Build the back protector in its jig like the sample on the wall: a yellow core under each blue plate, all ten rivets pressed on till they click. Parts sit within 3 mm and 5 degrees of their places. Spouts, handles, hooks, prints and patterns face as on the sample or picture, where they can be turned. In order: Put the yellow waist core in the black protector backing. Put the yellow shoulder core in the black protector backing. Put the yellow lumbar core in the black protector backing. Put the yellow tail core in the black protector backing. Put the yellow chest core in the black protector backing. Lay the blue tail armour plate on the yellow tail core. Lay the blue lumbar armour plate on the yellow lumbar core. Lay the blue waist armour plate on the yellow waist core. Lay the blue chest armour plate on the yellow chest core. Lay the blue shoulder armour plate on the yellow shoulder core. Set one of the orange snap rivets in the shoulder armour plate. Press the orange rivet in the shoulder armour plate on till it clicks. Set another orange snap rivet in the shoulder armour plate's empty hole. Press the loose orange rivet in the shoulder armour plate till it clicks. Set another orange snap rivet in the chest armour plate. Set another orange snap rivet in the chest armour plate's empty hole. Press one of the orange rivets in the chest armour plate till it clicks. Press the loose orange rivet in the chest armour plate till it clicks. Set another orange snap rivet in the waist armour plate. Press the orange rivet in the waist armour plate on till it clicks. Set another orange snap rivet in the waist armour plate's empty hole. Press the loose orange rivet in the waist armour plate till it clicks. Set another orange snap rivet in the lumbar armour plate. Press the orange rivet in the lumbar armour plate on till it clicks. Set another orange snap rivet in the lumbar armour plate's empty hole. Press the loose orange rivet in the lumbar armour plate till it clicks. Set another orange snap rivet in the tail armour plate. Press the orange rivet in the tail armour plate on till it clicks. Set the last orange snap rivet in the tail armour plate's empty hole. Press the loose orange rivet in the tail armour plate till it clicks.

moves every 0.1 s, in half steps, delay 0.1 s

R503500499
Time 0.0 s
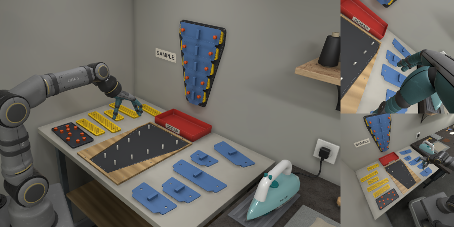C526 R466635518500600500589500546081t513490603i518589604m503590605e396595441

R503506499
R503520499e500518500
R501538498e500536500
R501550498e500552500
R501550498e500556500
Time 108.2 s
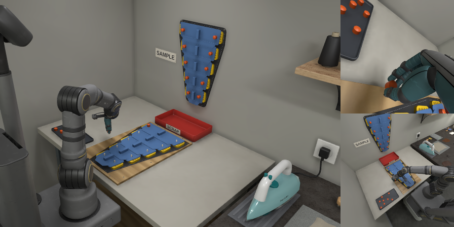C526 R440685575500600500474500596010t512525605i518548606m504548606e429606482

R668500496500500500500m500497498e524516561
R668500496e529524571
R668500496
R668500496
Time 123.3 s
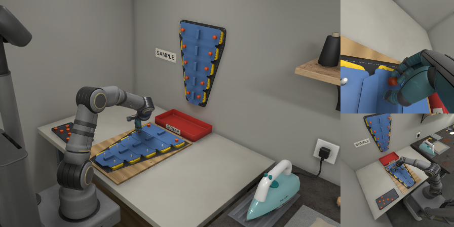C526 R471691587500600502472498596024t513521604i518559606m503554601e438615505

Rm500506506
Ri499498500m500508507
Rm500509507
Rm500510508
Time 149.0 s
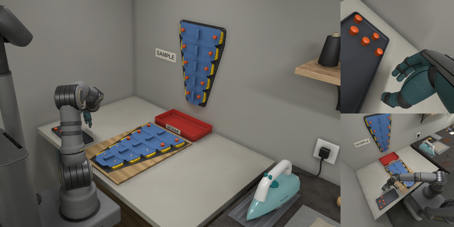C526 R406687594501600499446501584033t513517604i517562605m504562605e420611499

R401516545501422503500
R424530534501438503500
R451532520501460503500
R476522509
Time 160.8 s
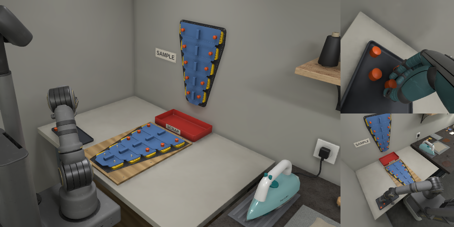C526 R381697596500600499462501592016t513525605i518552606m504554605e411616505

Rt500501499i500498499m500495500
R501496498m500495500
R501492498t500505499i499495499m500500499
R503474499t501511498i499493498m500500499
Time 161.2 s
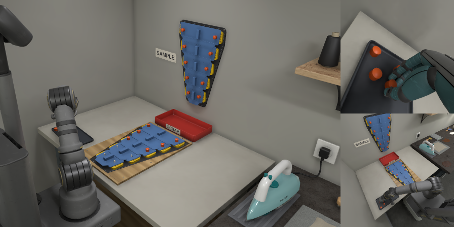C526 R381698596500600499462501592012t513525605i518551606m504549606e411616505

R509458496t501514497i499491498m500499499
R534442483502502501500
R563436465m500497499
R597448444500504500500t502511497i499490497
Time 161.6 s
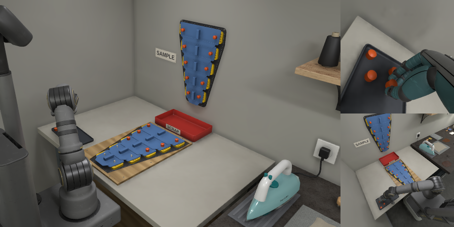C526 R382692595500600499462500592010t512528605i518551607m503550605e412614502

R620466432500506500500
R631486425498508499500
R638496422500508500500
R638500422498508499500
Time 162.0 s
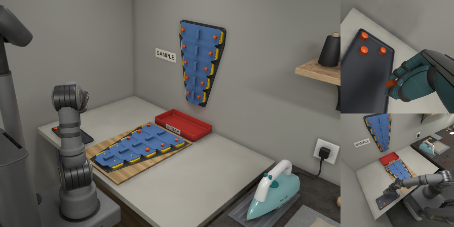C526 R400685585499600500465500594010t512528605i518550607m503549605e421608490

R639500420
R639500420498506499500
R639500420498506499500
R635500423500508500500e531500437
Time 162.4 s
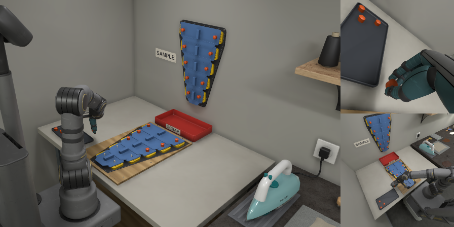C526 R422685572500600500468500595010t512528605i518550607m503549605e428605477

R628502427500508500500e527504447
R606506440
R581512455498504499500
R549510473
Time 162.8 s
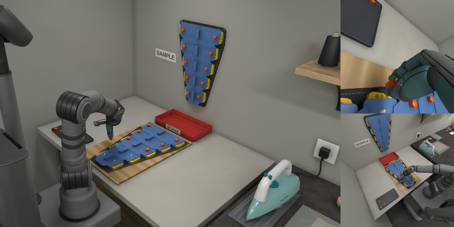C526 R443686560499600501472499596010t512528605i518550607m503549605e433605468

hold
hold
hold
hold
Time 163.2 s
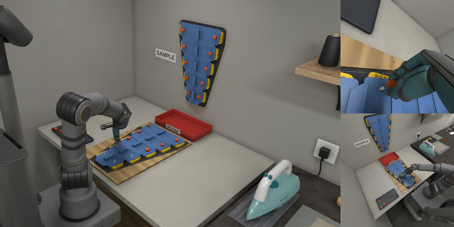C526 R449687556500600500473500596010t512528605i518550607m503549605e433606466

hold
hold
R502500501
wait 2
R502500501499500509500
R501500503500500516500
R501500503500500516500
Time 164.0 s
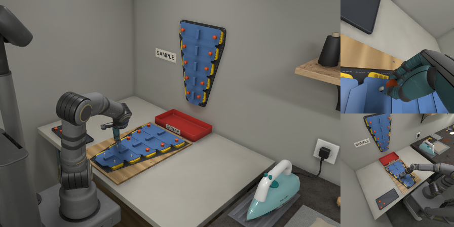C526 R449687557498600500473500596010t512528605i518550607m503549605e433605467

hold
hold
R503500499
hold
hold
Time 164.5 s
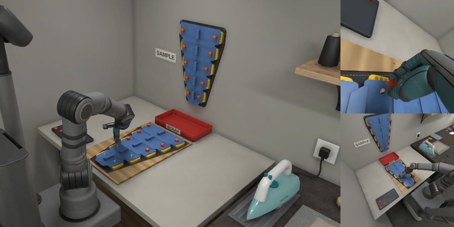C526 R449687557492600500473498596010t512528605i518550607m503549605e433605469

R503512499
R503524499501500503500
R502530501
R502526501
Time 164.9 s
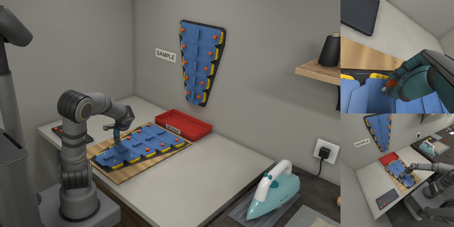C526 R449689557492600500473498596010t512528605i518550607m503549605e433605470

R500520500
R501514498
hold
hold
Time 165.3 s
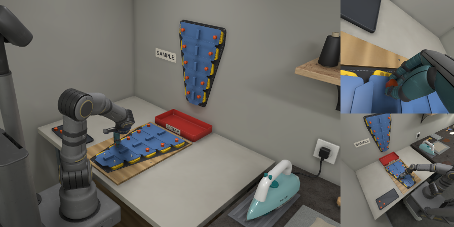C526 R449693557491600500473498596010t512528605i518550607m503549605e432605473

hold
R502502501t502508498i500492498m500499500
R502506501t501503499i500497499
Rt500499500i500501500m500501500
R500500500t500499500m500501500
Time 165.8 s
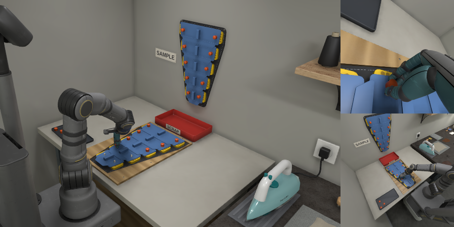C526 R449693557491600500473498596010t512527605i518550607m503549605e432605474

R501486498t500499500i499502500m500503500
R502474497499500497500t500498500i500503500m500503500
R504470486500500493500t500495500i500507499m500506500
R504476477500500488500t501494499i500508499m500507500
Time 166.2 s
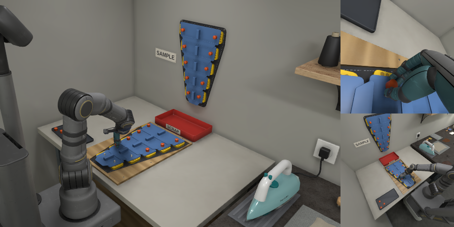C526 R449692557492600500473498596015t512525605i517553607m503552605e433605472

R505488473501500487500t501496499i500505499m500505500
R503500479500500488500
R504512486i500499500
R503520495i500499500
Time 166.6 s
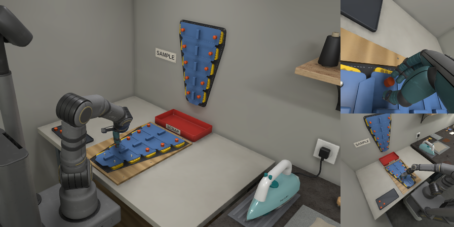C526 R449689553498600500473499596026t512520604i518559606m503558605e434606464

R504526498
R503536499t500501500
R504536498i500499500
hold
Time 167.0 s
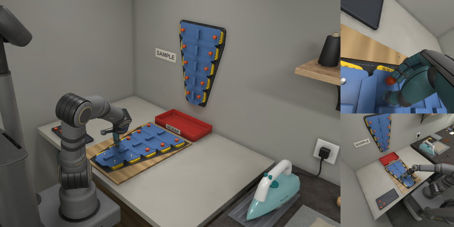C526 R449690553499600502473498596025t512520604i518558605m503557605e434606465

Rm500502501
R503532495m500503502
hold
Ri500501502m500504502
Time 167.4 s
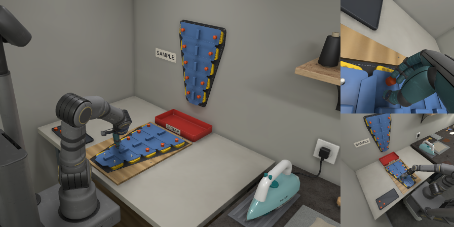C526 R449691553499600503473496596023t512521604i518557604m504556604e434606465

R502520497t500496500i500505502m500509502
R500498496i500506502m500510503
R479486508i500507502m500510503
R440478529m500508502
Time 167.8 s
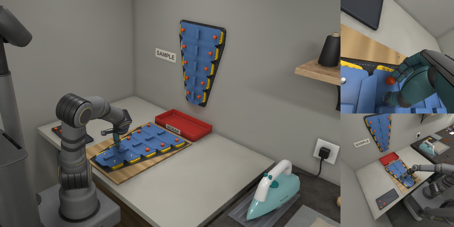C526 R450690552499600502473498596030t512518604i518560605m504560605e434606464

R398478553i500502500
R373486568i500498499m500498499
R359494576m500495499
R353498577
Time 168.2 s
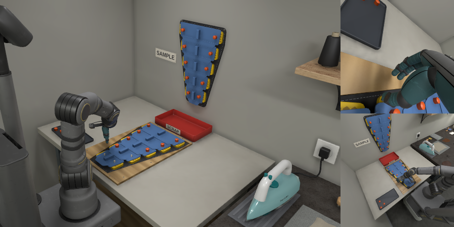C526 R434687561500600500473500596035t512517604i518563606m504565606e432606466

R351498576
R350500575
R349500577
R350500578
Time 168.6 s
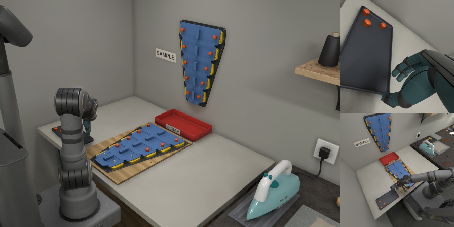C526 R409687574500600499473501596033t512517604i518562605m504562606e427605478

R351500576
R354504576e432532583
R374514566
R405528550
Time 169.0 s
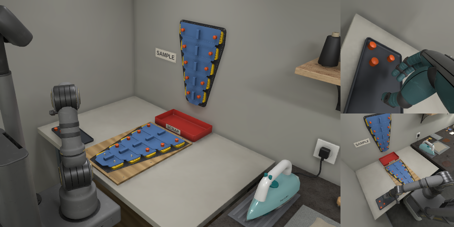C526 R385688587500600499473501596033t512517604i518562605m504562606e419608492

R444530532
R475522515
hold
hold
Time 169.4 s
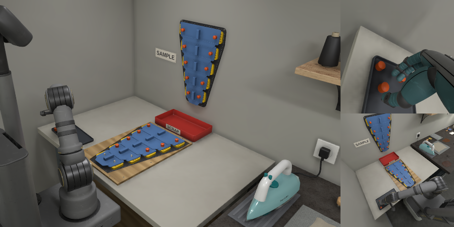C526 R374692592500600500473500596033t512517604i518562605m504562606e411613500

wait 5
R503498499
hold
hold
R503516499t500504500i500495500m500494500
R504532498
R504534498t500504500i500495500m500494499
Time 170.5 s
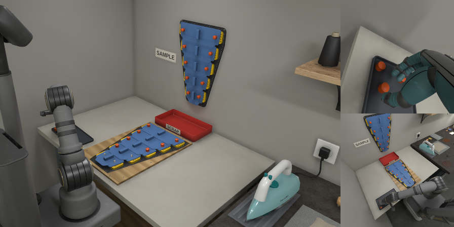C526 R374693592500600500473500596031t512517604i518561605m504561606e410614500

R502524497t500504500i500495500m500494499
R501510498500502500500t500504500i500495500m500495500
Rt500504500i500495500m500496500
Rt500504500i500495500m500495500
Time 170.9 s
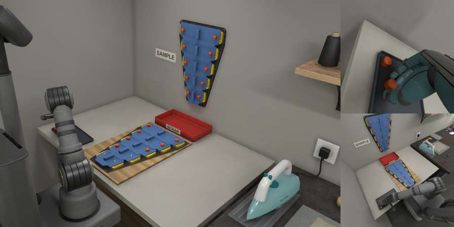C526 R375697592500600500473500596019t513522604i518554605m504553605e409614502

Rt500504500i500495500m500495500
R503496499t500504500i500494500m500495500
R503490499t500499500i500500499m500497500
R503474499t500505498i499497498m500499499
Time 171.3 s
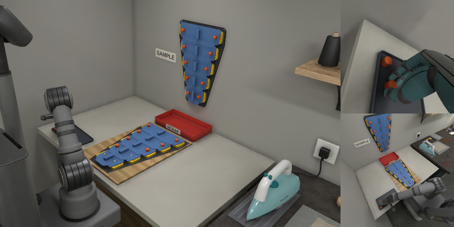C526 R374697592500600500474500597012t513525605i518550606m504548606e409615502

R509456496t501510497i499495498
R534440483m500499499
R567434463m500498499
R601448444i500494498
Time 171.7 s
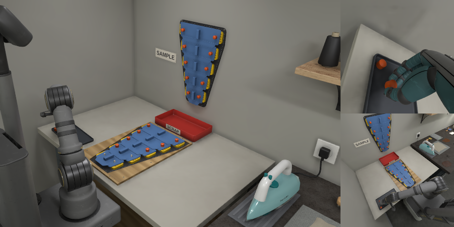C526 R376692591500600500474500597011t513526604i517550606m504548605e411613499

R624468430
R637488424
R641496421
R642500419
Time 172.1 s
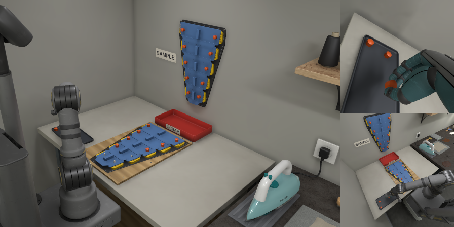C526 R394685581499600500474500597010t513526604i518549605m504548605e422607486

R642500419
R642500419
R643500421e541504420
R643500421
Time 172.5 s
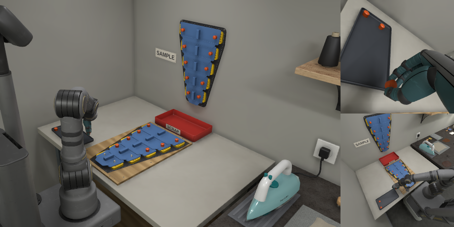C526 R416685567500600500474499597010t513526604i518549605m504548605e429605472

R642500419
R642500419
R643500421
R641500421
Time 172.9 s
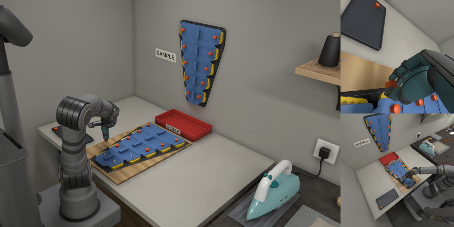C526 R439685554499600500474499597010t513526604i518549605m504548605e435607459

R634502424
R613508437
R586512454
R551510473
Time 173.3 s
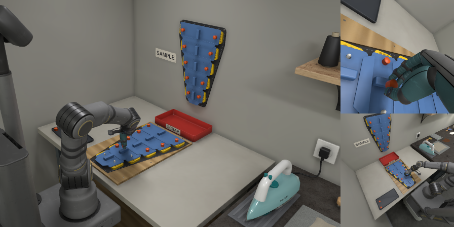C526 R461685541499600501474499597010t513526604i518549605m503548605e437609453

R526506488
hold
hold
hold
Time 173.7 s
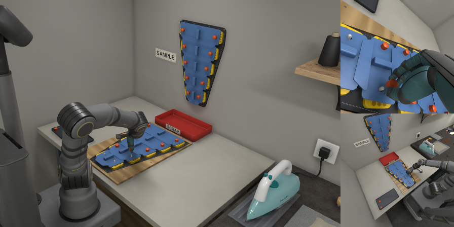C526 R467686538500600500474500597010t513526604i518549605m504548605e438609453

hold
hold
hold
R499500502
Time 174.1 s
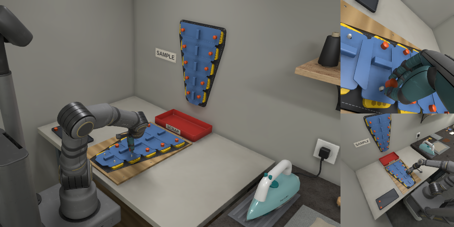C526 R467687538500600500474500597009t513526604i518550605m504547605e438609454

hold
hold
hold
hold
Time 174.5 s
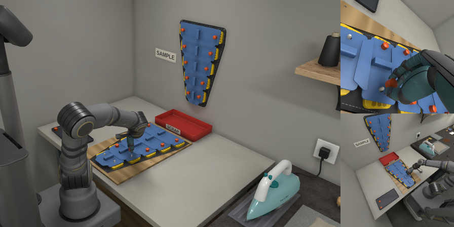C526 R467687538500600500474500597009t512527604i518550605m504547605e438609454

R505506503
R507514504
R507522504
R503526502
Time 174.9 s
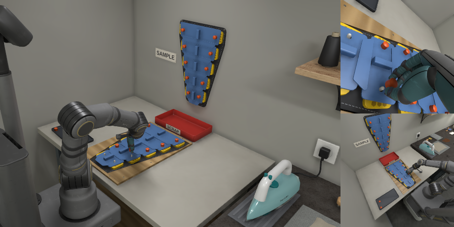C526 R467687538500600500474500597009t512527604i518550605m504547605e438608455

R502526501
R502522501
R502518501
R502512501e509502501
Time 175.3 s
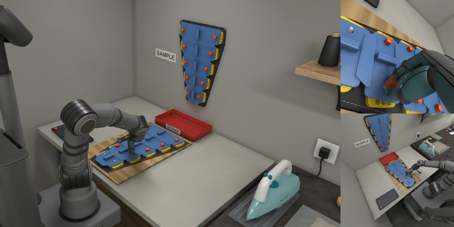C526 R468692539500600500474500597009t512527604i518550605m504547605e439608457

hold
hold
hold
hold
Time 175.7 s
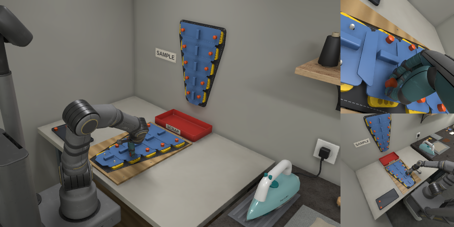C526 R468693539500600500474500597009t512527604i518550605m504546604e440608457

R500502500t501503499i500496499
R500504500t500501500i500499500
Rt500499500i500501500m500501500
R502500501t500498500i500502500m500502500
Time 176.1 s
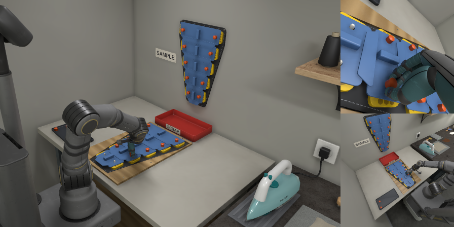C526 R468693539500600500474500597010t512526604i518551606m504546604e440608457

R503486499t500498500i500502500m500503500
R502472497t500497500i500503500m500504500
R502468485t500495500i500506499m500509500
R503474476t501497500
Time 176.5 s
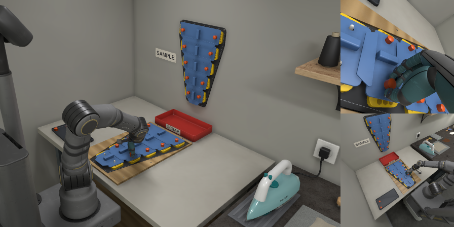C526 R468692539500600500474500597015t512524604i518553606m504549604e440608456

R503488472i499504500m500506501
R503502476m500503501
R502512485
R501518494
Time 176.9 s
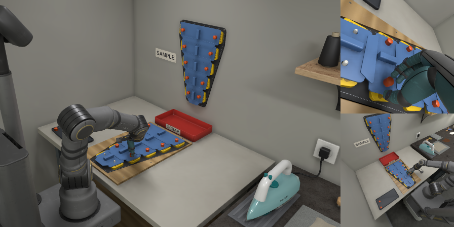C526 R468689534500600500474500597024t513521604i518558605m504557605e438610451

R503526499
R502534501
R503534499
Rm500502501
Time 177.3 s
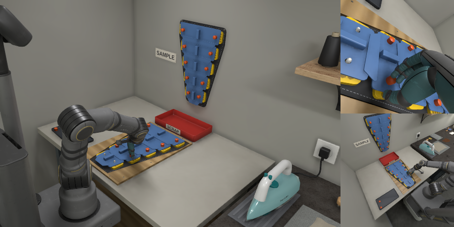C526 R468690534500600501474499597024t513521604i518557605m504556604e439610451

Rm500503502
Ri500502502m500504502
Rm499505502
Ri500503502m499505502
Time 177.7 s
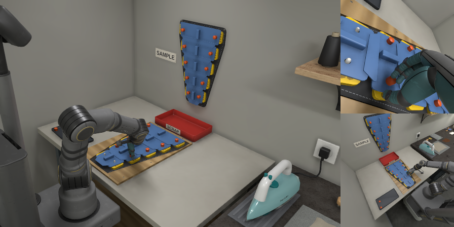C526 R468691534499600503474497597023t513521604i518557604m504556604e440610451

Rm499506503
hold
Ri500503503m499507504
Ri500504503
hold
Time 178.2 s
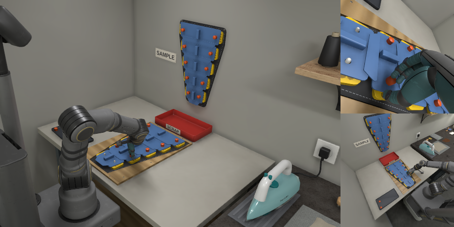C526 R468691534499600503474497597023t513521604i518557604m503556604e440610451

Rm500508503
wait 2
Ri500505502m499508503
Rm499509503
hold
Ri500505501
hold
Rm499509502
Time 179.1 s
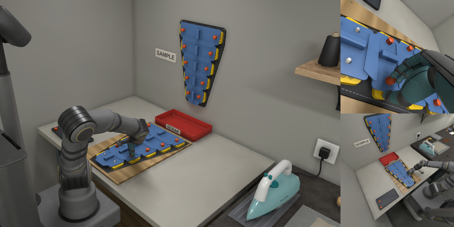C526 R468690534499600503474497597024t513521604i518558606m503558605e440610451

hold
Ri500505501
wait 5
Rm499509504
hold
Ri500505502
hold
hold
Rm500509504
hold
hold
Ri499505502
hold
hold
hold
Rm499509503
hold
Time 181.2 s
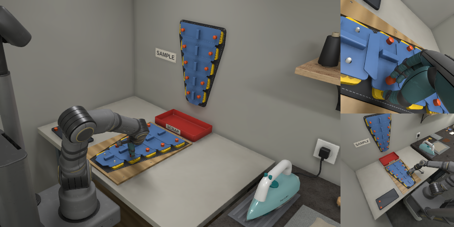C526 R468690534499600503474497597025t513521604i518558606m503558605e440610451

Ri499505501
hold
R500534500
hold
Ri499505501
Rm500510503
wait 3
Ri500506500
hold
hold
Ri500505502m500510504
hold
